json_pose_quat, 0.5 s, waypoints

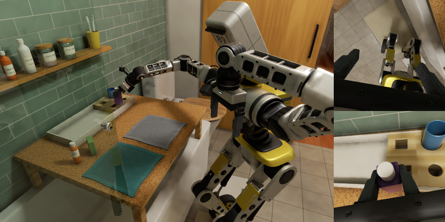R 492 -595 140, 63 -43 -65, -56 -83 0, 37. L 260 175 315, 0 0 -100, 0 -100 0, 110. Base. Camera 614 664 689, -29 -83 -49, -94 35 -4
{"right": {"position": [0.492, -0.595, 0.140], "rotation": [0.123, 0.869, -0.265, 0.400], "gripper": 0.037}, "left": {"position": [0.260, 0.175, 0.315], "rotation": [0.000, -1.000, 0.000, -0.001], "gripper": 0.110}, "base": [0.000, 0.000, 0.000]}

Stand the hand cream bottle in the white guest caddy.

{"right": {"position": [0.578, -0.708, 0.131], "rotation": [0.167, 0.833, -0.359, 0.387], "gripper": 0.029}}
